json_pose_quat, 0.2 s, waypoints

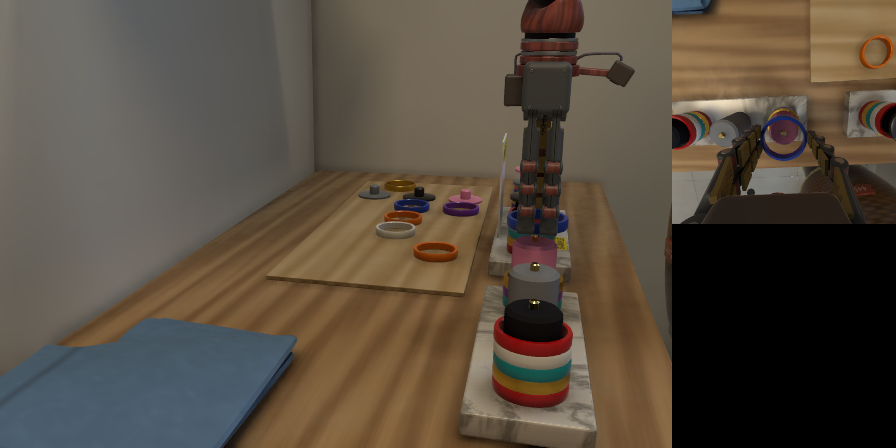R 411 175 152, 0 0 -100, -10 -100 0, 71. Base. Camera 505 1030 372, 17 -95 -27, -98 -18 -1
{"arm": {"position": [0.411, 0.175, 0.152], "rotation": [0.001, -0.999, 0.049, 0.001], "gripper": 0.071}, "base": [0.000, 0.000, 0.000]}

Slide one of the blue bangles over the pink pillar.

{"arm": {"position": [0.411, 0.176, 0.146], "gripper": 0.062}}
